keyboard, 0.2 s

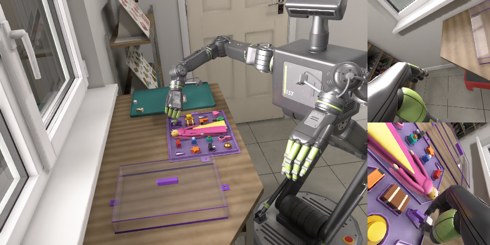R -119 723 1300, -31 95 -2, 8 0 -100, 6, tips 15 32 124, 16 60 125, 7 45 62, -10 42 56, -22 42 51. L 242 520 671, 0 100 0, 82 0 57, 96, tips 15 12 123, 21 -106 124, 4 -106 125, -13 -107 122, -28 -104 102. Base. Camera 762, -5 49 87, 99 11 0

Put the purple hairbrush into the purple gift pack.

R> d1 x6
